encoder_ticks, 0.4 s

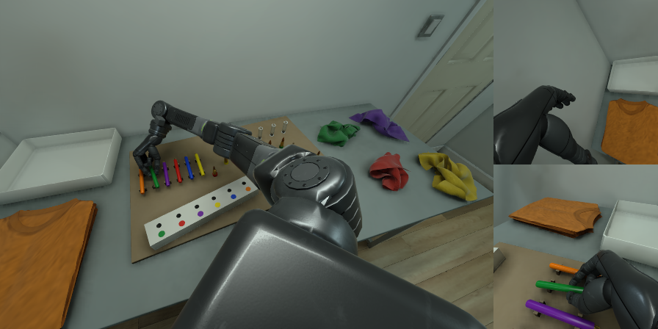R joints 60 34 -42 42 101 -90 -44, 536 -262 841, -46 34 -82, 61 80 0, 0, tips 15 35 124, 18 57 126, 6 44 70, -10 40 62, -21 40 56. L joints 122 17 -52 58 63 -115 33, 524 152 1372, 0 0 -100, -100 0 0, 96, tips 15 12 123, 21 -106 124, 4 -106 125, -13 -107 122, -28 -104 102. Torso joints 281. Base. Head -61 48. Camera 57 -70 1368, 29 -59 -76, -87 -49 4
2733,2432,1565,2529,3198,1030,1546,0,15,35,124,18,57,126,6,44,70,-10,40,62,-21,40,56,3438,2241,1456,2713,2765,736,2422,96,15,12,123,21,-106,124,4,-106,125,-13,-107,122,-28,-104,102,281,0,0,2048,1360,2591

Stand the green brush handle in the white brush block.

2683,2500,1597,2736,3212,1062,1564,0,18,54,117,20,37,118,6,44,65,-10,40,59,-21,40,53,3437,2242,1456,2714,2765,736,2422,96,15,12,123,21,-106,124,4,-106,125,-13,-107,122,-28,-104,102,281,0,0,2048,1362,2590
